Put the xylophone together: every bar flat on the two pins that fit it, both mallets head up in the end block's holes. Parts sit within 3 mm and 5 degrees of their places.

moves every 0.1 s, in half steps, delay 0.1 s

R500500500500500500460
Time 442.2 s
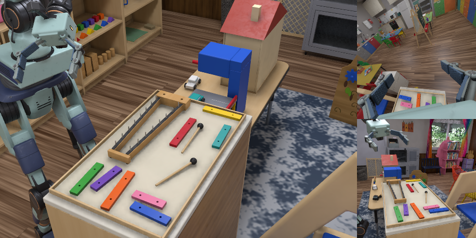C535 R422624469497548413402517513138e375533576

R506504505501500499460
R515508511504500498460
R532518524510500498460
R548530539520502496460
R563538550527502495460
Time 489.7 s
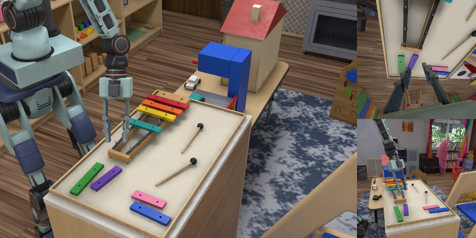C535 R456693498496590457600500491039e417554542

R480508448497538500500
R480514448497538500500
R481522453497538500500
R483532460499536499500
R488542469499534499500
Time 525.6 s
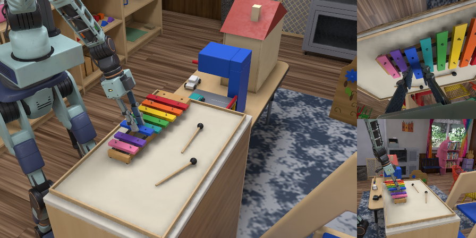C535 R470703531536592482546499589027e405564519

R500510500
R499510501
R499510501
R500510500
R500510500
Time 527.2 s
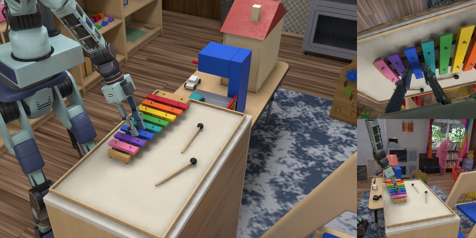C535 R469706531536591481546500589032e406567516

R507458501499512499500
R517450502497524500492
R528454502497532500500e519468547
R538466503496536499500
R542480501496536499500
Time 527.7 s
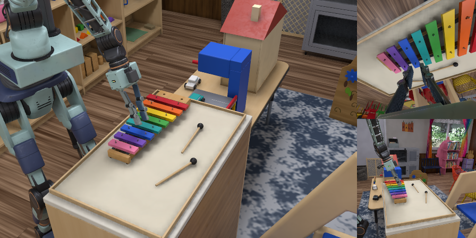C535 R476694531531591470568501574024e410558527

R547486503496538499500
R548492501496538499500
R548496501496536499500
R550500503496536499500
R551500501494538497500
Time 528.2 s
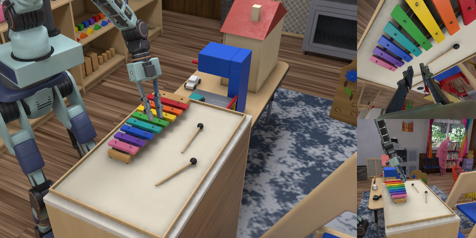C535 R488693532520589460587503549024e423564532

R550500500494538497500
R550500500497536497500
R548500501497536497500e547544511
R548502501494536497500
R550506503494536497500
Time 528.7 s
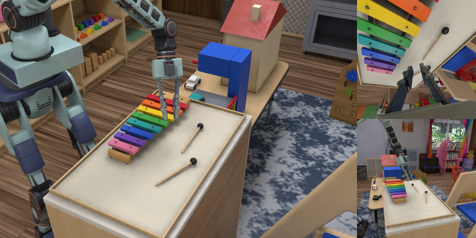C535 R503693533503587451599503512024e437575536

R551508501494538497500
R548514498496538499500
R545520498497536497500
R540526499496536496500
R533534500494536497500
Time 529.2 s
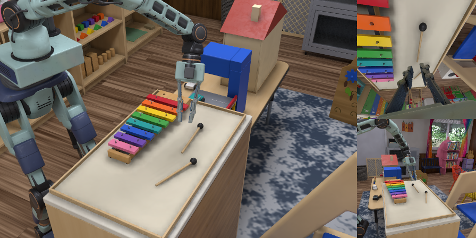C535 R514697533487586451598502479024e451592544

R524540501494532497500
R517542499496528496500
R507538498497520497500
R503530500499510499500
R500516500499504499500
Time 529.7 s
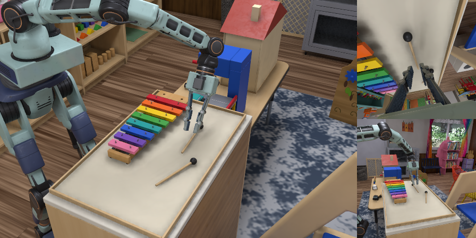C535 R517708533477585452590501457024e457607550

hold
hold
R501504499
R501510499
R500518500
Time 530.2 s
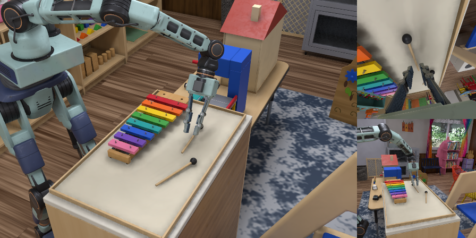C535 R517710532477585452590500457024e458609550

R500524500501500499500
R500524500
R500522497
R500516500
R500510500
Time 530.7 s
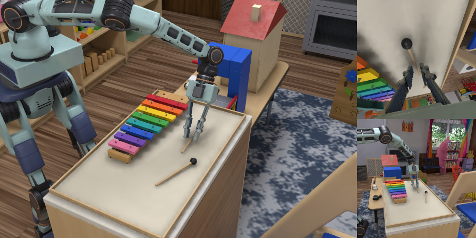C535 R517715532477585453590500457024e458612550

hold
hold
R500500500500500500476
hold
hold
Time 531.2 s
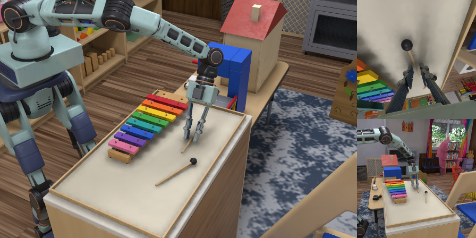C535 R517716532477585452590500457014e458613550

hold
hold
hold
hold
hold
R500486500
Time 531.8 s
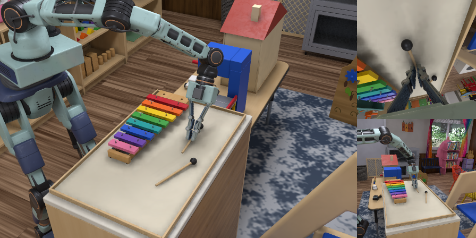C535 R517716532477585452590500457006e458613550

R500470500503500500500
R499444499510502495500
R497426497518502489500
R496418496525504485500
R496422496531506482500
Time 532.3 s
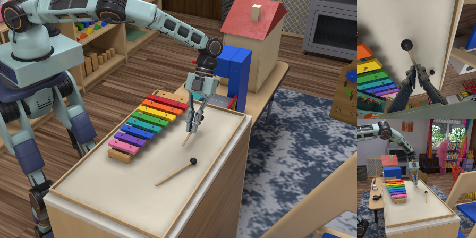C535 R517700532484591463590498456006e451597541

R496424499533506482500
R493426504535504480500
R487432520535504480500
R480442536533506482500
R474460552533506482500
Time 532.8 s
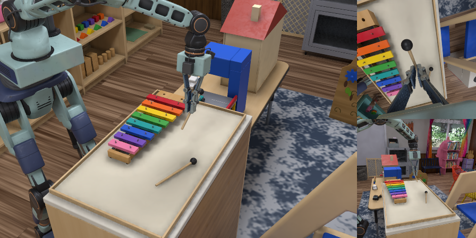C535 R514681536501600493587496451006e432581525

R470478562533504482500
R467494568535504480500
R467502570535504480500
R466506575535504480500
R467508576535504480500
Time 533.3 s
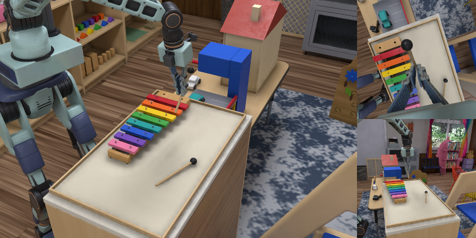C535 R506678552517597519584495446006e415576514

R467508576535504480500
R466508575535504480500
R466508575535504480500
R467508576535504480500
R469510575533504479500
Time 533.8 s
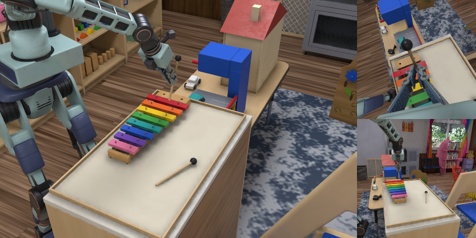C535 R497679572536581546581497442006e401583503

R467514576533504479500
R470522573531504482500
R474530566526502486500
R480532545518500489500
R489528520508500494500
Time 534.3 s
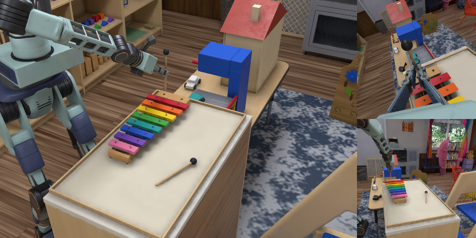C535 R490685590550559563579500438006e399598496

R496516507
hold
hold
R500500497
hold
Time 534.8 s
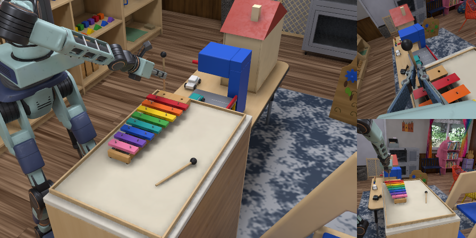C535 R489688592550557564579500438006e400599496

R500502494501502501500
R498504490
R498504490
R500506494
R501510499
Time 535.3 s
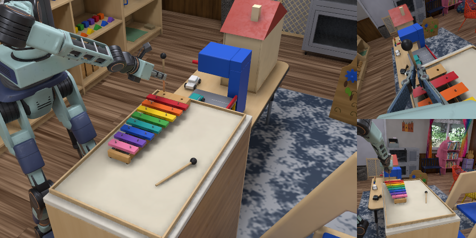C535 R488688590551557564578501438006e398601495

R500512500
R500510500
R500510500
R499510501
R499510501
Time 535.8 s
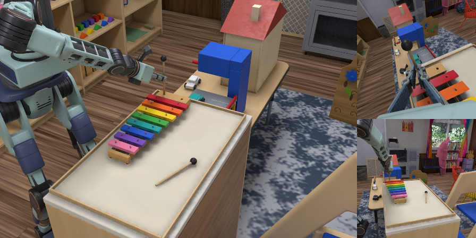C535 R489691590551557564578501438006e399603495

R500510500
R500510500
R500510500
R500510500
R500510500
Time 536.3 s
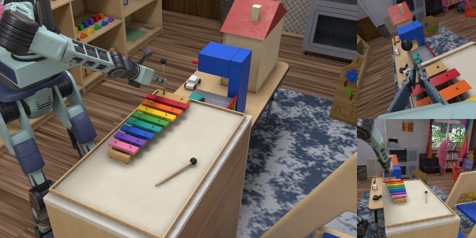C535 R488694590551557564578501438006e400605495

R500512500
R501512499
R501510499
R500510500
R499510501
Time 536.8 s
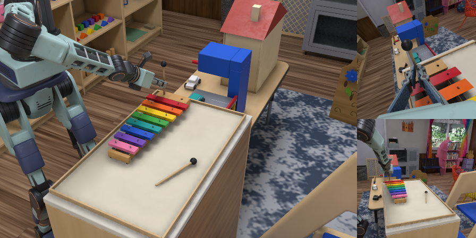C535 R489697590551557564578501438006e401607494

R499508501
hold
R500502500500500500519
hold
hold
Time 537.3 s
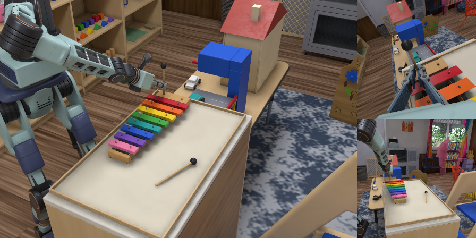C535 R489699590551557564578501438020e402607495

hold
hold
hold
hold
R491498489
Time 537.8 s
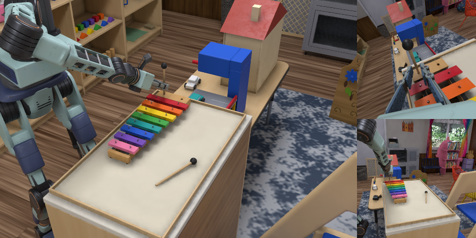C535 R489699590551557564578501438025e402607495

R482494475
R473488450496500504500e433504481
R473486426492502509500e426486486
R487486408482502516500e448460498
R503488397475504524500e483436512
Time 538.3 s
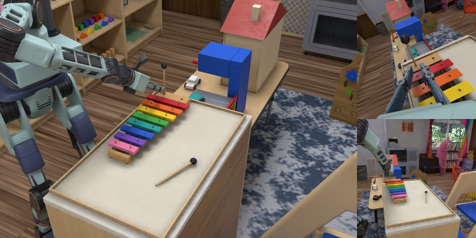C535 R483696574548565559577501437025e387605491

R516492395473504526500e515428522
R522494395471504528500
R526492396471504528500
R526492396470504527500
R525492397471504525500
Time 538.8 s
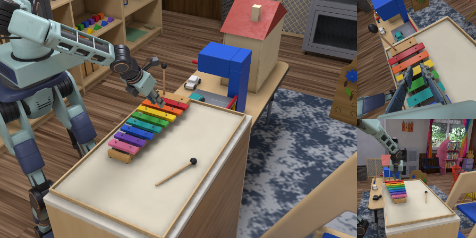C535 R488694549532586541575504434025e394589498

R526492396470506527500
R526494396470506527500
R526496399470504527500
R526496396470504527500
R525494397470504527500
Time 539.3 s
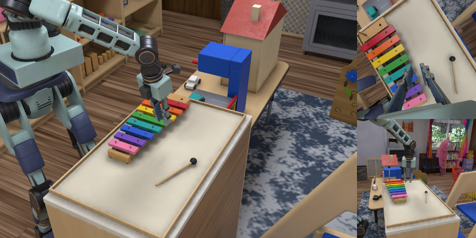C535 R495692519508599513571504430025e410585506

R525496397470504527500
R526500399468504525500
R526514401468504525500
R525532409468504525500
R519558433473504524500
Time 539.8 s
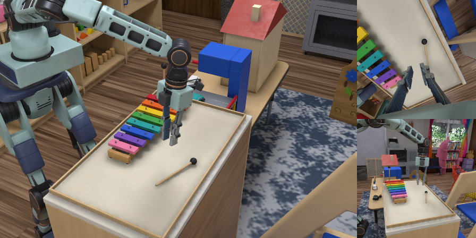C535 R501693495486598490568503426025e431596515

R513574463475502521500
R507566484482500513500
R504544496
R501520499494500500500
hold
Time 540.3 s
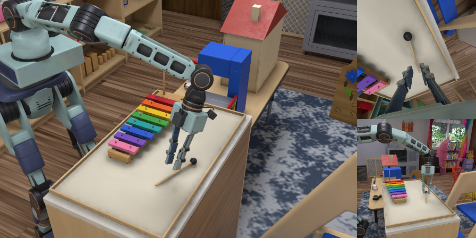C535 R503708487473593477566501425025e442610522

R501502501
hold
hold
hold
R501504501
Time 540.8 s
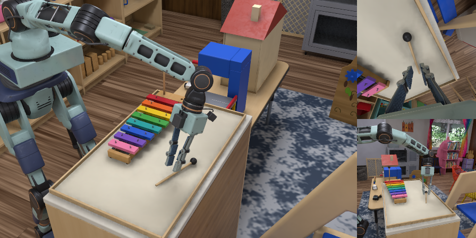C535 R503708487473593476566500425025e442610522

R501510501
R501518501501498499500
R500524500
R500526500
R500524500
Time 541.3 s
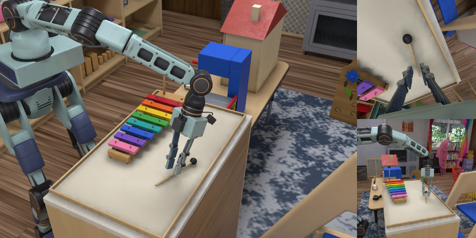C535 R503713487473593476566500425025e443613522

R500516500
R500508500
R500504500
hold
R500500500500500500474
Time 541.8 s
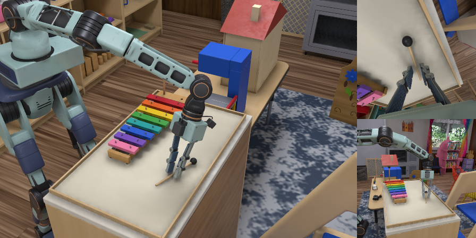C535 R503715487474593476566500425025e443615522

hold
hold
hold
hold
hold
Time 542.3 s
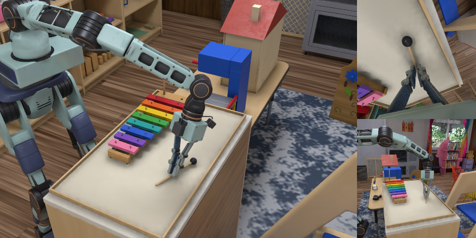C535 R503715487474593476566500425006e443615522

hold
hold
R500486500
R500468500501500499500
R499442499507502493500
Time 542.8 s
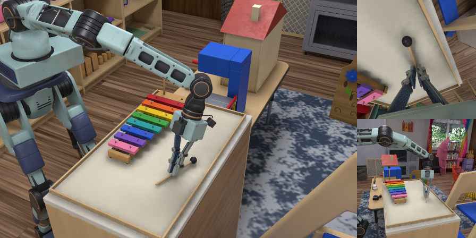C535 R503712487474594476566500425006e442612521

R497420497512502487500
R496404496518502478500
R496398502523504472500
R496402516526504469500
R497412535526504469500
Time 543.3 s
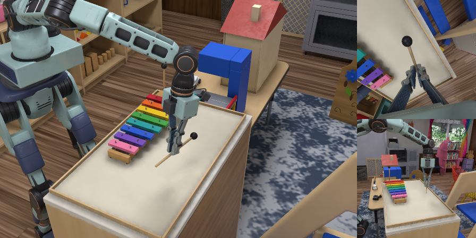C535 R503687488495600493564498424006e424591511

R499438565526504469500
R502464586524504468500e423450483
R502486600524504468500
R502500606526504469500
R504508607526502469500
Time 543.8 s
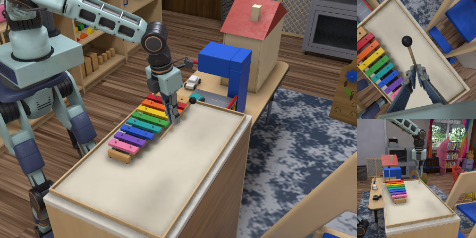C535 R502677511524596514561496421006e404579506

R504508607526502469500
R504508610527504468500
R505508612526504467500
R507508610524502468500
R507508610524502468500
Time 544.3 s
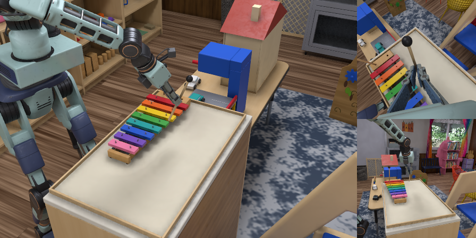C535 R503679540550580532557497418006e392581501

R505508612527502468500
R505508612527502468500
R507510610524502468500
R505512612523502469500e560522506
R503520599522502474500e568542503
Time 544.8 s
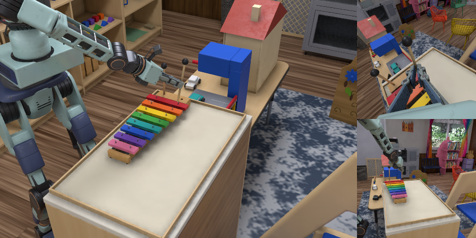C535 R505681570571553546554499416006e400586501

R504530583518502478500e566562499
R503534555511502485500e548562495
R501528525e523544496
R499516507501500499500e508522497
hold
